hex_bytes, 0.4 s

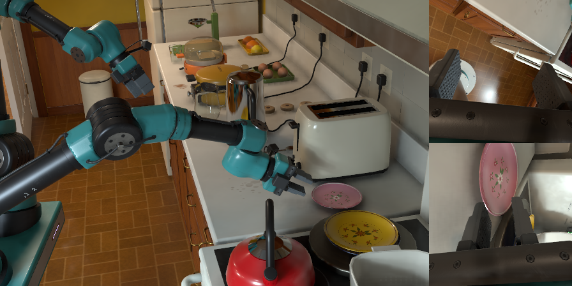R 202 762 1295, 89 46 0, 46 -89 -1, 30. L -241 565 1550, 54 83 -13, 40 -39 -83, 94. Camera 819, -2 44 90, 100 5 0

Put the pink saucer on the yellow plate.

80174B991800800800AF0800800800800800800000
